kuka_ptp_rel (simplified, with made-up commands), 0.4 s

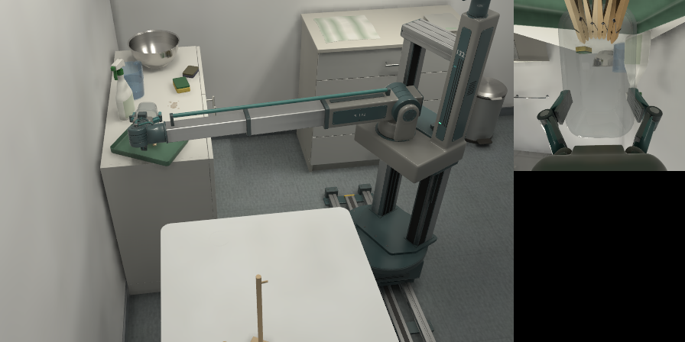R joints 23 89 279 279 -76 -99 -87, 867 -585 138, -52 -82 -24, 84 -54 0, 89. Torso joints 518. Base. Camera 1549 1221 1388, -43 -64 -64, -83 56 0

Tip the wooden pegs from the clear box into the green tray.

PTP_REL {A1 -1.29, A2 -1.99, A3 3.0, A4 3.0, A5 -8.84, A6 -1.58, A7 0.55}
GRIP(83.8)
